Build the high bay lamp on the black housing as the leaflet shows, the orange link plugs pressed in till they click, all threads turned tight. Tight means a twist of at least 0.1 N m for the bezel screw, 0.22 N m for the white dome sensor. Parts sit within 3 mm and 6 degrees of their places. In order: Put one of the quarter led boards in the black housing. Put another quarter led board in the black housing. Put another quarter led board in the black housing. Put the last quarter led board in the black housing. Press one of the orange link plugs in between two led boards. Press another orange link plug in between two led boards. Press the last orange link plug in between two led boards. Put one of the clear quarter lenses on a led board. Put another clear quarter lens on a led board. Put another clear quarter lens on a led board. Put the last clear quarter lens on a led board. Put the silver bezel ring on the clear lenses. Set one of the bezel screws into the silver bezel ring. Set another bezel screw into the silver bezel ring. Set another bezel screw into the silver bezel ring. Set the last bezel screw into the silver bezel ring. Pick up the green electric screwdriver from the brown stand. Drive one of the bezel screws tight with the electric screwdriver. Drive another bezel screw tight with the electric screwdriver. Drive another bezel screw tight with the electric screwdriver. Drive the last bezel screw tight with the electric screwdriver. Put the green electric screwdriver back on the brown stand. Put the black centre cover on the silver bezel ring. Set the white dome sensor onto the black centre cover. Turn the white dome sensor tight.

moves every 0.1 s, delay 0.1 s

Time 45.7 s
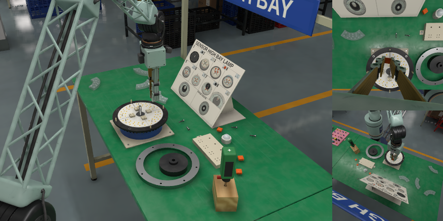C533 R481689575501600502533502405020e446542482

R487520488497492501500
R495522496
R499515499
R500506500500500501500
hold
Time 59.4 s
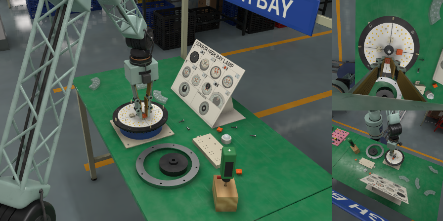C533 R471700557500600500591500542020e441536476

R500499500
hold
hold
R500499500500500500510
R500499500500500500509
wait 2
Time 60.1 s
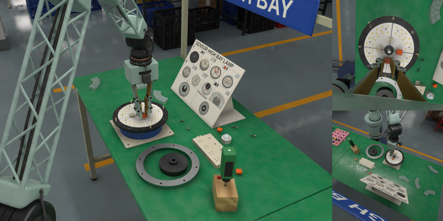C533 R471700557500600500591500542021e441536476

hold
hold
R500493500
R500482500
R505473496
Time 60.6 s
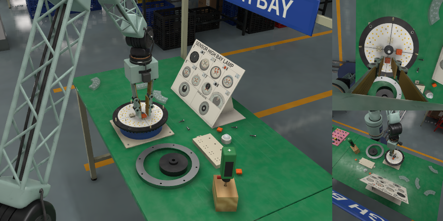C533 R471698558500600500591500542030e441536475

R513471491500502500500
R525479482500504500500
R537493474500506500500
R545505468499507501500
R548509466499508500500
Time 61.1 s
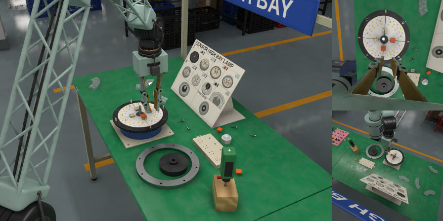C533 R484689548500600501593500536030e444530466

R549508465499508499500
R549508464499507499500
R550509464499507499500
R550509464499508499500
R550509465499508498500
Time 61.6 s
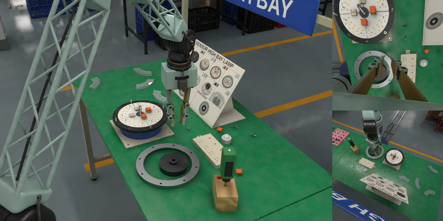C533 R510693529499600501597501522030e459530458

R550509465499508498500
R549509465499508498500
R549509464499507498500
R549509465499507498500
R550508465499508498500
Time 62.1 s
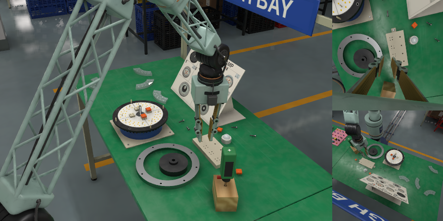C533 R536698510499600501600501508030e474532450

R550509465499508499500
R549510465499508499500
R544515469499507498500
R534524475499505498500
R522528485499503498500
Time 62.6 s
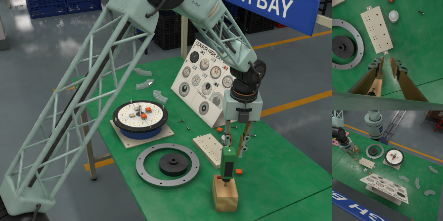C533 R561704492498600501600502494030e491538442

R510526493
R502518499
R500509501
R500502501499500498500
hold
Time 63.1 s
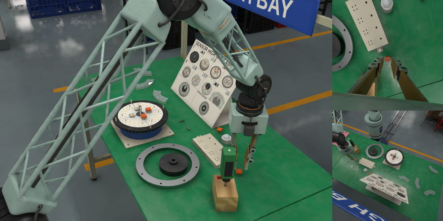C533 R565714489499600500600501492030e498544443

hold
hold
R500507500500499500500
R500514500500498500500
R501517500500498500500
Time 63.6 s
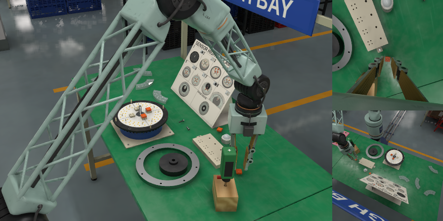C533 R565716489500600500600500494030e498544443

R500513500
R500508500
hold
hold
R500500500500500500470
hold
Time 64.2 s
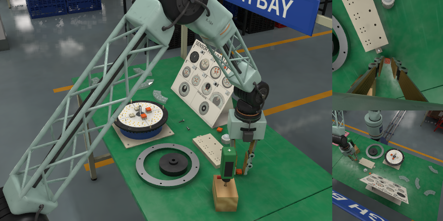C533 R565720489500600500600500495030e500547445

hold
hold
hold
hold
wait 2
R500487500
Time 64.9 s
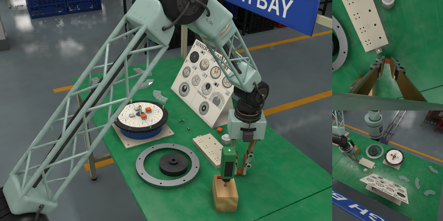C533 R565720489500600500600500495020e501548445

R498474501
R490465507500499500500
R481466516500497500500
R469473526499495501500
R459482535499494501500
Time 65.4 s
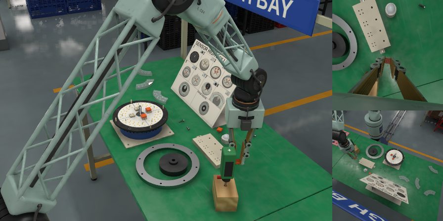C533 R561708492501600501600499497020e492540443

R455488539500494501500
R453487539500494501500
R453488539501494501500
R453490539501494502500
R453488539501494502500
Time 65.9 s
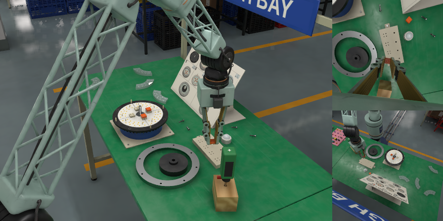C533 R538699512502600499600498508020e476534451

R453489539501493502500
R453489539501493502500
R453489539501494502500
R454488540501494502500
R454488540501494502500
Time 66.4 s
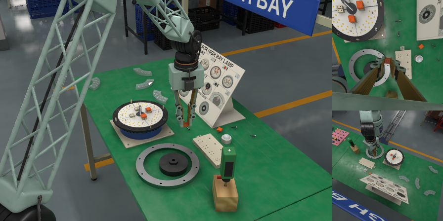C533 R513693533501600499598499519020e461532460

R453489539501494502500
R453488539501493501500
R454489539501493501500
R454488540501494502500
R454489539501494502500
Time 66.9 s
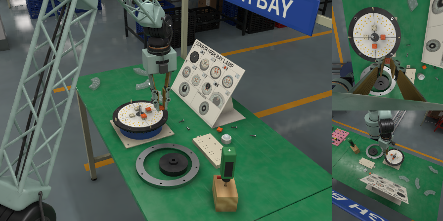C533 R488686554502600499595499531020e447532468

R454490538501494502500
R459497535501494501500
R467506529501495501500
R479522519
R489535509502499502500
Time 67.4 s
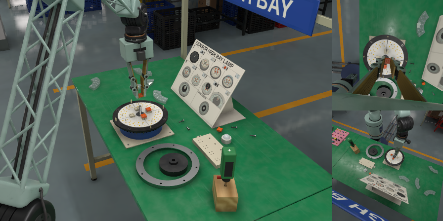C533 R466683573502600498591499541020e435537478

R496536503
R500526500
R501514500
hold
hold
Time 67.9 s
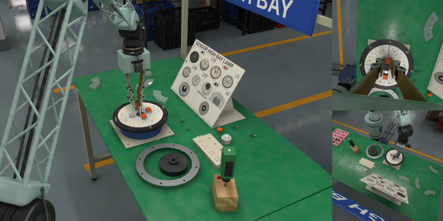C533 R463698576500600500591500542020e436542485

hold
R501501500
hold
hold
hold
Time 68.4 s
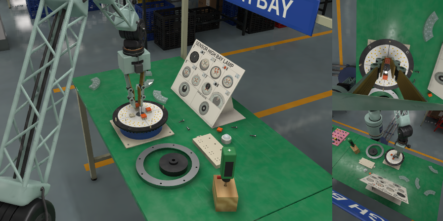C533 R463698576500600500591500542020e437542485

hold
R500502500
R500504500
R500506500
R500506500
R500505500
R500505500
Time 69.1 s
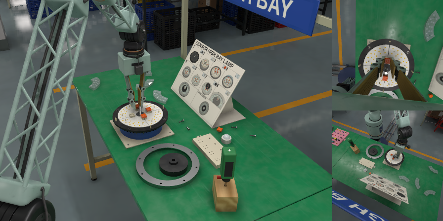C533 R463700576500600500591500542020e437543486

R500500500
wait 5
R500504500
R500507500
R500510500
R500513500
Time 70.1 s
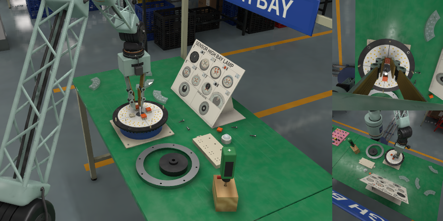C533 R463700576500600500591500542020e437543486

R500514500
hold
R501510501
R501506500
R500503500
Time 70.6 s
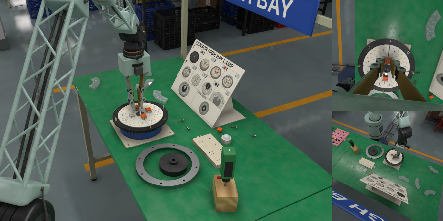C533 R463701576500600500591500542020e437544486

R500499500
hold
hold
R500500500
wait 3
R500500500500500500510
R500500500500500500509
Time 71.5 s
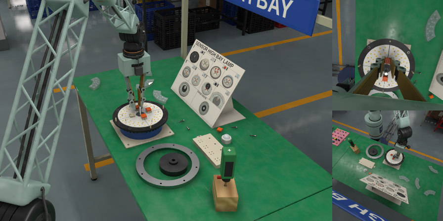C533 R463701575500600500591500542020e437543486

hold
hold
R500495500
R500483500
R502470500
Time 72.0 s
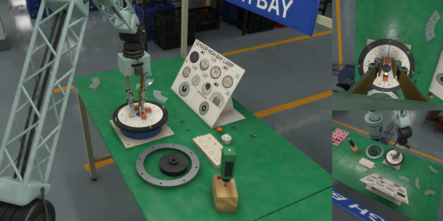C533 R463700576500600500591500542030e437543486

R505460500500499500500
R512461498499498501500
R525472494498496502500
R540487492498494504500
R552498490499492506500
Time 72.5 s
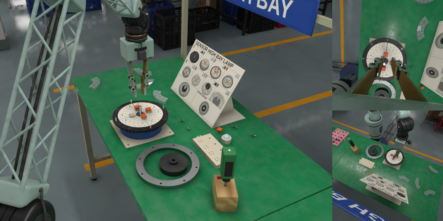C533 R468682574499600500589501545030e438537478

R559505488500491506500
R561507487501490506500
R560506488502490505500
R559506488503490505500
R559506488504490504500
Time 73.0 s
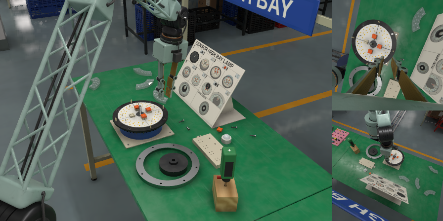C533 R498683568488599499580510559030e459543477

R560506488505490504500
R559505488506490503500
R559506488506489502500
R558507488507489502500
R559509489508489502500
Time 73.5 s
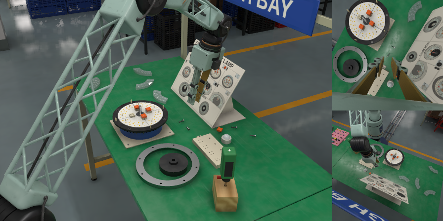C533 R530686562479598505565510575030e481553474

R555516488508490502500
R547529491508491501500
R536542493506493500500
R521550496504496499500
R509549499
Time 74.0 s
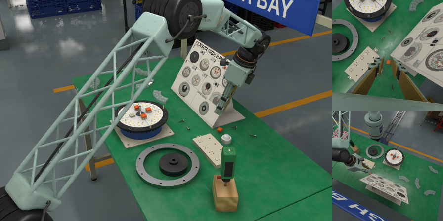C533 R557698556472595513550503587030e502568471

R502537500
R499522501
R498509500
R499503500
R500500500
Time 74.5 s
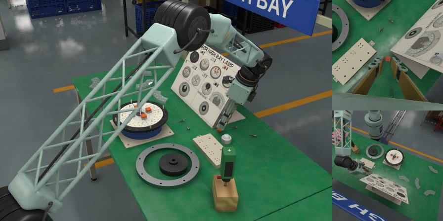C533 R559715556473595514549501587030e507576474

R500500500500500499500
hold
R500500500
hold
hold
hold
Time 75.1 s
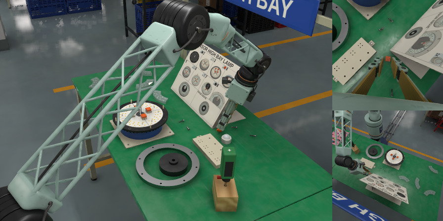C533 R559715555474596514549500587030e506575474

R500502501
R500503501500501500500
R500505501
R500505500
R500506500
R500505500
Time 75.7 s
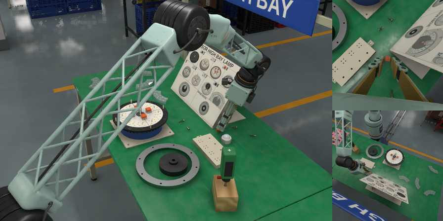C533 R559717556474596514550500587030e507576474

R500505500
R500505500
R500505500
R500506500
R500506500
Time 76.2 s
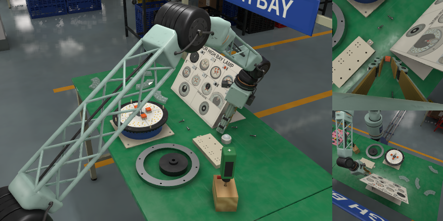C533 R559719556474596514550500587030e507578475

R500505500
hold
hold
hold
R500500500500500500470
hold
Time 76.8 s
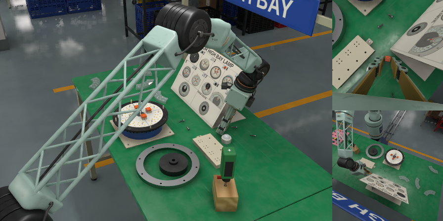C533 R559721556474596514550500587030e508578475

hold
hold
hold
hold
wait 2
R500486500
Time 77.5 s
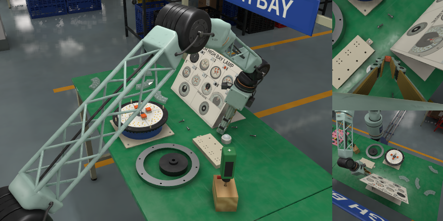C533 R559721556474596514550500587020e508578475

R498471500
R492453500500498500500
R482447501499495500500
R468448502499491501500
R454458504498488501500
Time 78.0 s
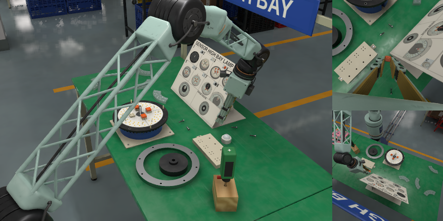C533 R556704556475596514547499588020e502568472

R443472505498485502500
R437483505498484502500
R436489505498483502500
R435491505498482502500
R434492505498481502500
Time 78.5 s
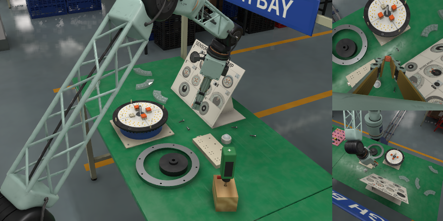C533 R526689558472596506523501597020e483554473

R434492506499481502500
R434491505500481502500
R434491505500481502500
R434491505500481502500
R435493505500481502500
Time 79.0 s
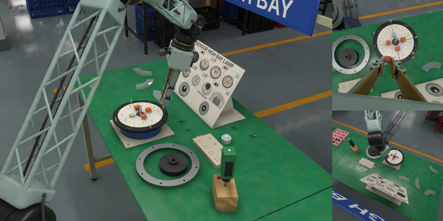C533 R492685561472596496488501599020e463545477

R439497505500482502500
R447505504500485502500
R464521503500489502500
R480535501501494502500
R492537501501498502500
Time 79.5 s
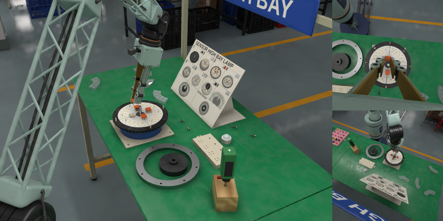C533 R463686563475596487460501592020e447542481

R497528500
R500514501
R501506500
hold
hold
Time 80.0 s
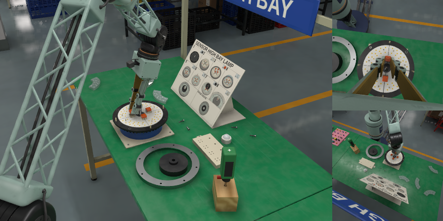C533 R461698564473595488458500591020e449547486

hold
R499501500
R499503500
R499505501499499500500
R500506500
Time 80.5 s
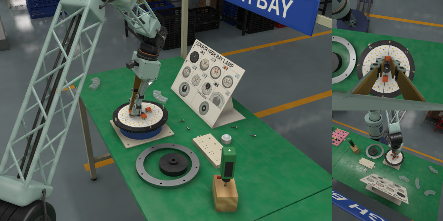C533 R461699564473596488458500591020e449547486

R500506500
R500505500
R500500500
hold
hold
hold
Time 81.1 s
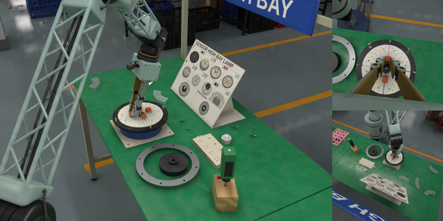C533 R461701564473595487458501591020e449549488

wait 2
R500501501
R500504501
R500507500
R500510500
R500513500
hold
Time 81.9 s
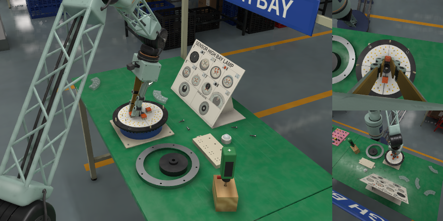C533 R461701564472595487458500591020e449549488

hold
R500509500
R500506500
R500502500
R500499500
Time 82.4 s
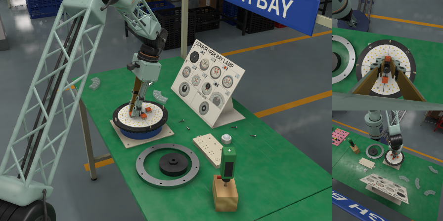C533 R461701564473595486457501590020e449549488

hold
hold
R500500500500500500500
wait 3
R500500500500500500510
R500500500500500500509
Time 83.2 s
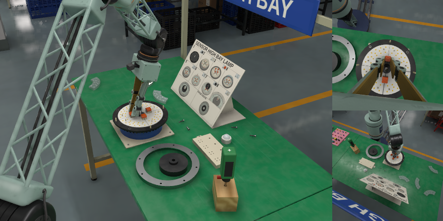C533 R461701564473595486457501590020e449549488

hold
hold
hold
hold
R500495500500501500500
R500482500
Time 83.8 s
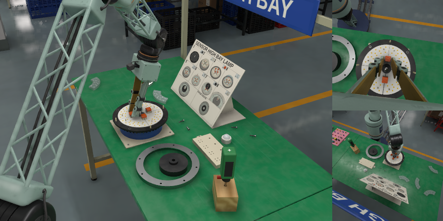C533 R461701564473595486457501590030e449549488

R500468502
R501459506501499499500
R501463515501498498526
R501478531502496496500
R502498547503493494500
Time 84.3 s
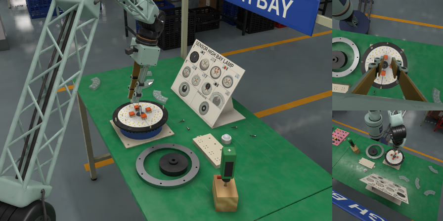C533 R462684568476596489456500590035e446543483

R503511557503492492500
R503514563505492491500
R503517565507492491500
R503517565508493491500
R503517566508493491500
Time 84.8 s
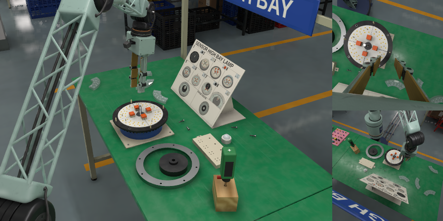C533 R463688599491599492443501582056e441558499

R503517566509493491500
R503517565510494490500
R504516565510494490500
R503517566510494490500
R504517566511495490500
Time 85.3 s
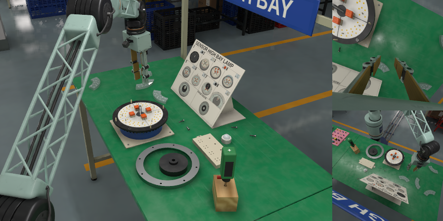C533 R465696633506600503434502575056e436581517

R504516567512495490500
R503520563512495491500
R503528553511496492500
R503533539510498493500
R501531523
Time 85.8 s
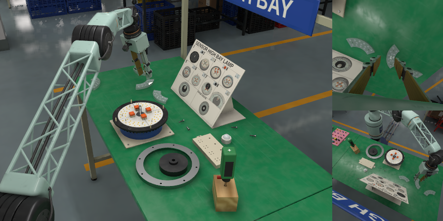C533 R467707663519597517429501571056e432610532

R500523510505499498500
R501513504503499499500
hold
hold
R500501500
